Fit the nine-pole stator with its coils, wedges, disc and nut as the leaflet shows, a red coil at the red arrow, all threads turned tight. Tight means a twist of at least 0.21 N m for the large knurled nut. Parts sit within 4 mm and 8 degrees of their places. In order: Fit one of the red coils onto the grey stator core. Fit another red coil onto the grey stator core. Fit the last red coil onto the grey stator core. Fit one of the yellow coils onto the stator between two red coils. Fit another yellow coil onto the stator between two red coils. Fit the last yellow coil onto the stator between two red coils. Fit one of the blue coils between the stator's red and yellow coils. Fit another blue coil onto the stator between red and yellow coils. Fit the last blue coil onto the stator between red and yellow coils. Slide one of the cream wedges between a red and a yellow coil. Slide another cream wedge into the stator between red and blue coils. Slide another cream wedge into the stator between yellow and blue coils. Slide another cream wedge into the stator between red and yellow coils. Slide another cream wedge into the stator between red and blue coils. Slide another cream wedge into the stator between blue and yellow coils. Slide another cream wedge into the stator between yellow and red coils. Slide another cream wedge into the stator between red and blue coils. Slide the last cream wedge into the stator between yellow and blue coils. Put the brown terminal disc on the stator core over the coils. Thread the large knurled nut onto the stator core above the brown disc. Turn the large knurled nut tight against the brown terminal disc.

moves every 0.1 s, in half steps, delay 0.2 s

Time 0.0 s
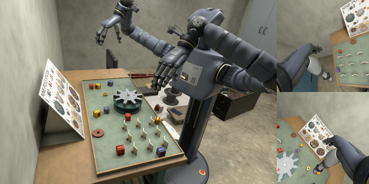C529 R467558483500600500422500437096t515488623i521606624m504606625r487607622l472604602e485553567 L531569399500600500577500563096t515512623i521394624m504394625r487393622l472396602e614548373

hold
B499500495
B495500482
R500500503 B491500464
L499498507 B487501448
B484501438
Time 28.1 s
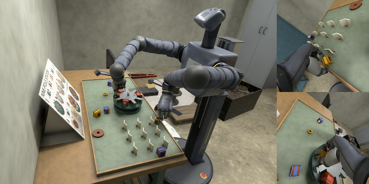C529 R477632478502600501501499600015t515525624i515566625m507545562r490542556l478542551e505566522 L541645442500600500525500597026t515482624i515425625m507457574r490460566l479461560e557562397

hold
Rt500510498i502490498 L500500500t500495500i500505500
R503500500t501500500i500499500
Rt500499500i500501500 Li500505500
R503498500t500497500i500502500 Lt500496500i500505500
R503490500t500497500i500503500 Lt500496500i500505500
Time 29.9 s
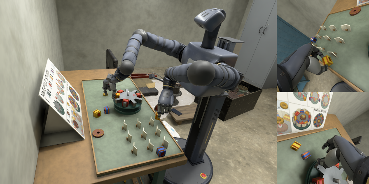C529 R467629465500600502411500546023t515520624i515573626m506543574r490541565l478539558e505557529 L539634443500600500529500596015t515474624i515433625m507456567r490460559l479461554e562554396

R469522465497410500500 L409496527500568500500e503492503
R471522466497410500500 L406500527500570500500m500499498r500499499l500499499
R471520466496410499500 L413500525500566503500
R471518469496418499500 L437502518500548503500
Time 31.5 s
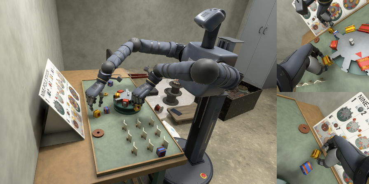C529 R453639450500600500441499419024t515520624i515574626m506543574r490540566l479539559e498574542 L509632452499600500587501548015t515474624i515433625m507455563r490458556l478458551e563555395

R500524500 L492498514
R499520502 L488498518e486494517
R499514502 L487500523e482494522
L486498527e481498521
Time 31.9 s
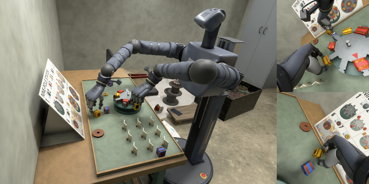C529 R453644450500600500442500419026t515518624i515575626m506543574r490540566l479539559e498577541 L508632455498600501588502548015t515474624i515433625m507455563r490458556l478458551e561555397

L486498527e480502522
R501500498 L488500521e482500522
L491500518
hold
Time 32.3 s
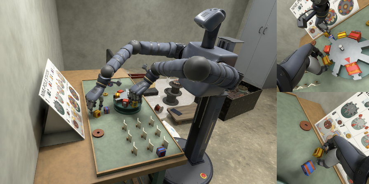C529 R453645450500600500442500419026t515518624i515575626m506543574r490540566l479539559e498577541 L505632460498600501588502548015t515474624i515433625m507455563r490458556l478458551e557555402

hold
hold
R502500501t500506500i500494500 L499500502t501490498i502511498
Lt499500500i500501500
R499502502i500494500 Lt500502500i500499500
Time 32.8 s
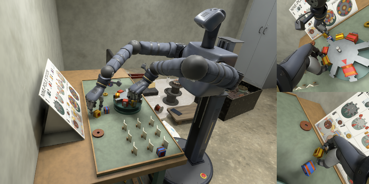C529 R453645449500600500442500419026t515518624i515575626m506543574r490540566l479539559e498577541 L504632461497600501588502548015t515474624i515433625m507455563r490458556l478458551e556555403

Rt500504500i500494500 L499498502t500503500i500497500
R500500500t500504500i500493500 L499490502t500503500i500497500
Rt500501500i500497499 L500482500i500497500
Rt500508498i501491497m500500499r500500499l500500499 L504480495i500497500m500501503r500501502l500501502
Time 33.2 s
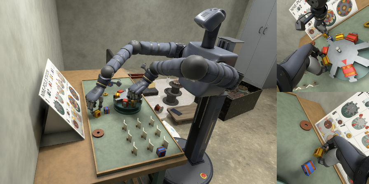C529 R453645450500600500442500419017t515524625i515569626m506543574r490540566l479539559e498578541 L504632462497600501588502548020t514477624i515430626m507455563r490458556l478458551e556554403

Rt501516496i502484495m500500497r500500497l500500497 L507484488m500501507r500501504l501502503
Rt502521494i503480494 L519490461500502500500m500502507l501502506
R500496500i503481494m500500497r500500497l501500497 L531496433m499500506r500501506l500500504e555496441
R501484498t501521494i503480494m500500497r500500497l501501498 L542500406498504499500m499500505l500500503e581498421
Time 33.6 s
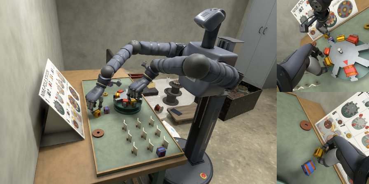C529 R453645450500600500442500419015t515525624i515567625m506544572r490540564l479539557e498578541 L505628460497600501588502548022t514479624i515427626m507457568r490459559l478460553e560553399

R504464501500502500500m500500497l501501498 L551500389r500501505l500500502e603506413
R514434511500510500500m500500497r500500497l500500498 L554500385500504497500r500500502e620514414
R527408524500520500500 L554502385r500500502l500500501e629524422
R550396546500536500500m500500497r500501497l500500498 L556510386498504499500t501501500l501500501e636534433
